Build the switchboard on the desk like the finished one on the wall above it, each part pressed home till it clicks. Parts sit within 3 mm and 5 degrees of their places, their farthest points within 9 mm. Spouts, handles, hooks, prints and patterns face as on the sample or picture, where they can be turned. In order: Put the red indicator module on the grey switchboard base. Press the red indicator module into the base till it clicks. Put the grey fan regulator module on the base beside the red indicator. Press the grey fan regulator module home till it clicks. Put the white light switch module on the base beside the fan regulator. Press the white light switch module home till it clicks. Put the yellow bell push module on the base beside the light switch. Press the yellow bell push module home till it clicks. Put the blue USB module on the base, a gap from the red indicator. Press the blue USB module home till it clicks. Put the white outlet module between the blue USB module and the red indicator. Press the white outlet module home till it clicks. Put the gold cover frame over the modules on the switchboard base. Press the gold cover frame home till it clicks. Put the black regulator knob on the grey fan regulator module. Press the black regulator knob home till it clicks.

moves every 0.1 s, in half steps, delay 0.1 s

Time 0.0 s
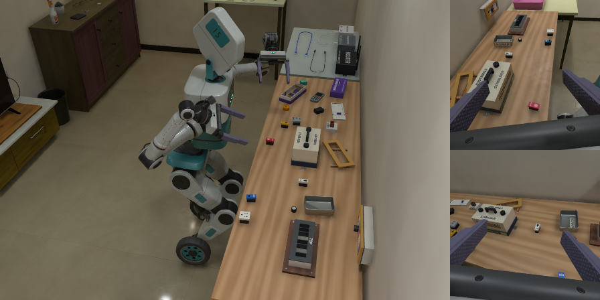C536 R519750632585548521506531405128e418778623 L558755746503551414400494493128e547782846

hold
R500496500 L500496500
R500486500e500486500 L500486500e500486500
R500472500e498472501 L500472500e498472501
R500460500e500460500 L500460500e500460500
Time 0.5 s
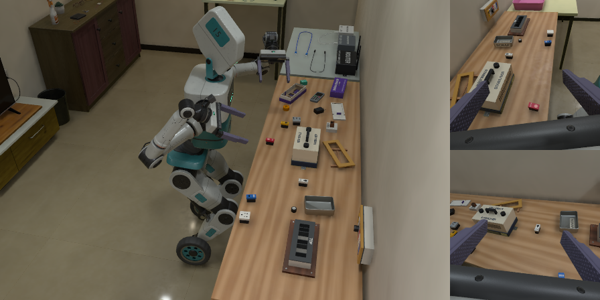C536 R519747631585548521506531405128e418777623 L558753746503551414400494493128e547781846

R500452500e502454496 L500452500e503454498
R500452500e504454495 L500452500e505454496
R500458500e503460498 L500458500e503458498
R500460500e500462500 L500460500e500460500
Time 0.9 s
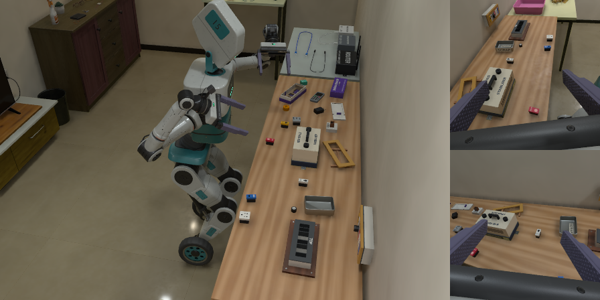C536 R519737632585548521506531405128e419768623 L558743746503551414400494493128e548771846

R500460500e498460501 L500460500e498460501
R500462500e498460501 L500462500e498460501
R500466500e498464501 L500464500e498464501
R500464500e498464501 L500464500e500466500
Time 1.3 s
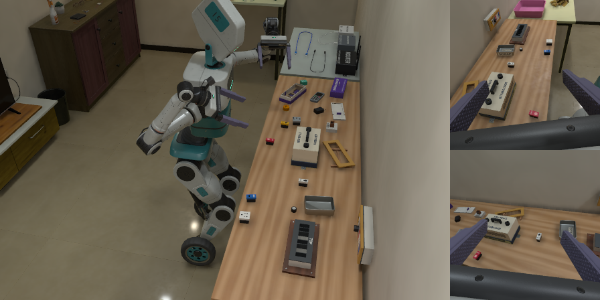C536 R519728632585548521506531405128e419759623 L558734746503551414400494493128e548762846

R500464500e500464500 L500466500e500466500
R500466500e500466500 L500468500e500466500
R500468500e500468500 L500466500e500468500
R500466500e500468500 L500466500e500466500
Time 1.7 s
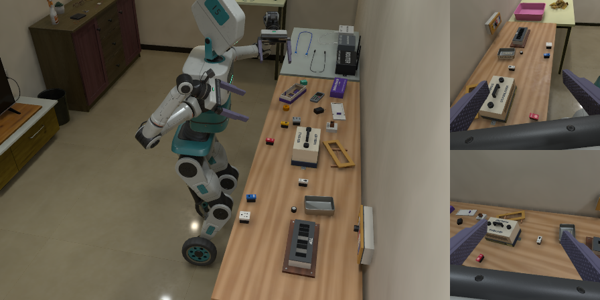C536 R519721632585548521506531405128e419751623 L558727746503551414400494493128e548755846

R500470500e500470503 L500470500e498470501
R500480500e495476506 L500480500e494476505
hold
hold
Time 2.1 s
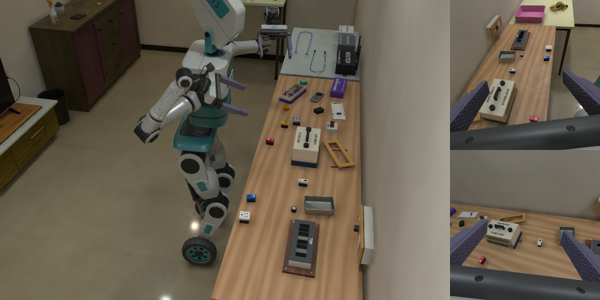C536 R519715631585548521506531405128e418745623 L558721746503551414400494493128e547748846

hold
hold
hold
R515512516498494501460
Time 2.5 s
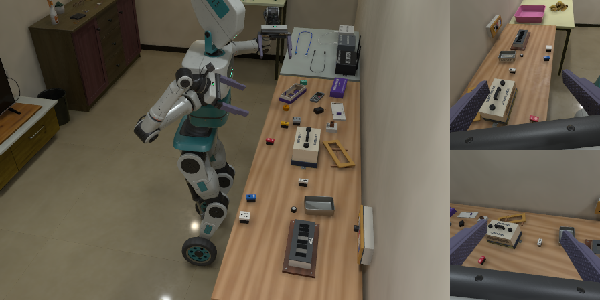C536 R518716632585548521506531405128e418744624 L558721746503551414400494493128e547748846

R534526535496486501460
R549538551494480499460
R559546561494476499500
R563552567493474500460
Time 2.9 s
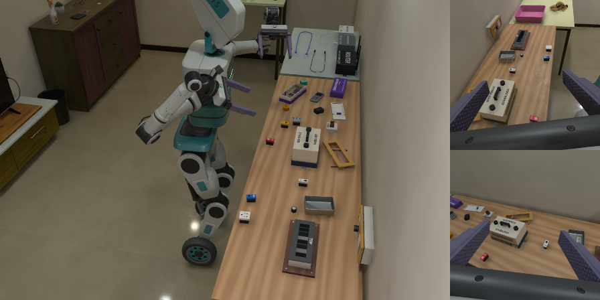C536 R527722640582549529517528405109e420745622 L558721746503551414400494493128e547748846

R562552569492472499469
R562552569493472498500
R560554570493472498500
R559556571493472498500
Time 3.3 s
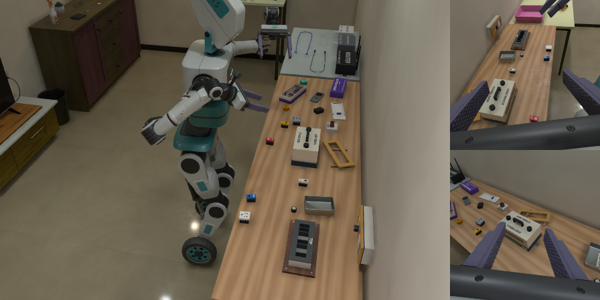C536 R540734655575551543537522410067e427742616 L558721746503551414400494493128e547748846

R554556575493472498500
R548556577492470496500
R540558580492470496500
R533562580492470496500
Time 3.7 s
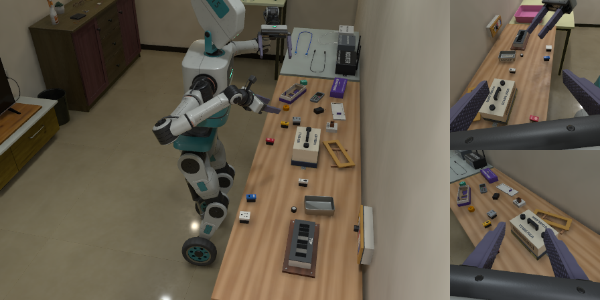C536 R551746672564552556557516419067e440736608 L558721746503551414400494493128e547748846

R525562584492468496500
R517562585492468496500
R509564586491468494500
R499566586492466493500
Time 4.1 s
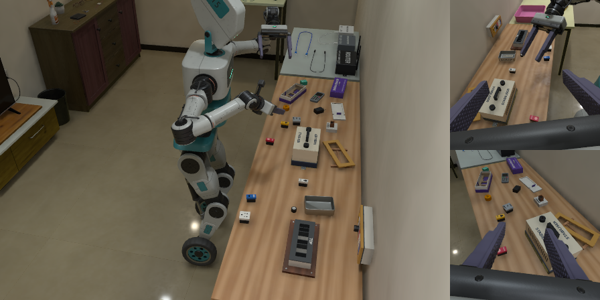C536 R556762693549555568577509437067e464732602 L558721746503551414400494493128e547748846

R494566585494466495500e592500496
R491566584494468495500e597502502
R490568580494470495500e594510509
R492576569494474495500e586520515
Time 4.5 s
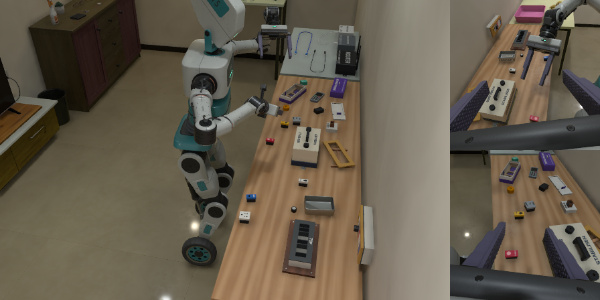C536 R555775709535556575589504455067e479732602 L558721746503551414400494493128e547748847

R494586555496478495500e573524517
R495596536498486497500
R497602520499492498500
R499602508
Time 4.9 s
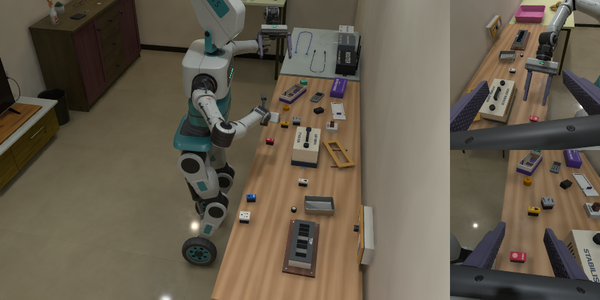C536 R553797720525557578595500469067e497740606 L558721746503551414400494493128e547748846

R500596503
R499576498
R500552497e510516507
R500526497
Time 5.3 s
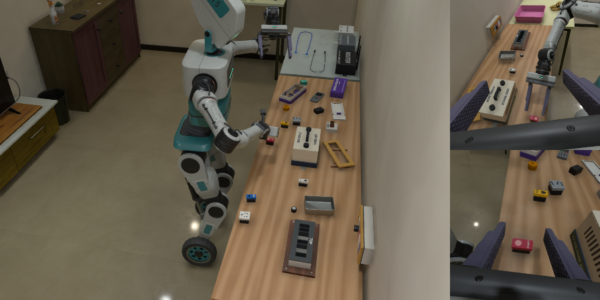C536 R553813721525557578595500469067e500747608 L558721746503551414400494493128e547748846

hold
hold
hold
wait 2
R503518508500500500487
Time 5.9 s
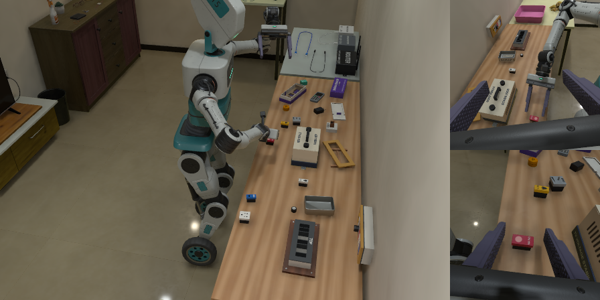C536 R553815721525557578595500469067e501747609 L558721746503551414400494493128e547748846

R505538514
R505542516
R505536514
R503522508
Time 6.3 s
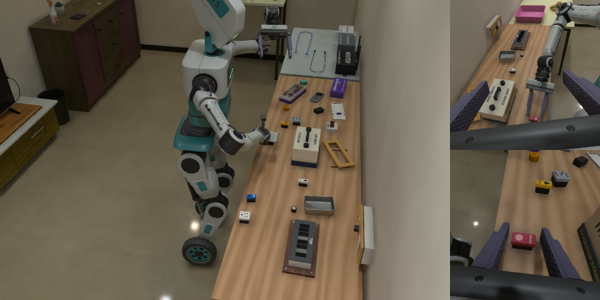C536 R554823724525557578595500469054e505752612 L558721746503551414400494493128e547748846

hold
hold
R502500499500500500460
R502500499500500500460
